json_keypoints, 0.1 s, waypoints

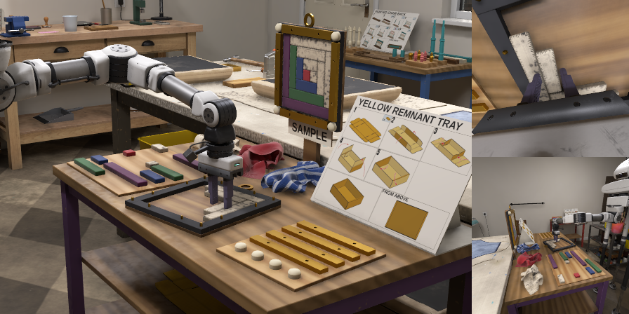R 696 -307 35, 2 0 -100, -20 98 0, 38. Base. Camera -234 -1726 642, 54 79 -28, 83 -57 0
{"arm": {"points": [693.9, -307.0, 154.9, 701.7, -335.0, 35.0, 690.0, -278.7, 34.9]}, "base": [0.0, 0.0, 0.000]}

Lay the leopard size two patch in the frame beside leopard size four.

{"arm": {"points": [695.0, -303.2, 167.6, 702.8, -331.2, 47.7, 691.1, -274.9, 47.6]}, "base": [-0.3, 0.0, 0.000]}
